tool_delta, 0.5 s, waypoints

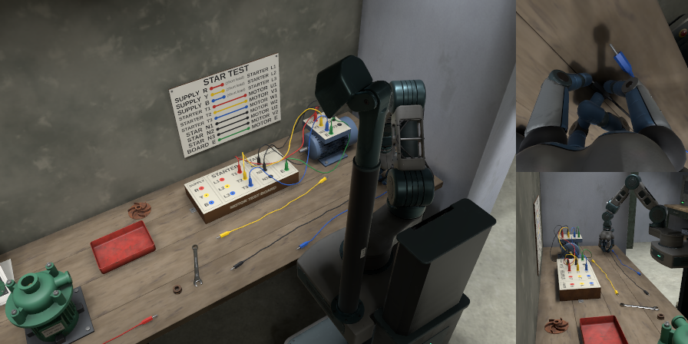R 411 1226 1285, 6 100 4, -82 7 -56, 0, tips 0 -36 159, 18 0 159, 0 -24 98, -8 0 154. Base. Camera 2006, -4 67 74, 100 7 0

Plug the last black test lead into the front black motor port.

R501500505500500500500t500499499i492500495m500500500r512500492
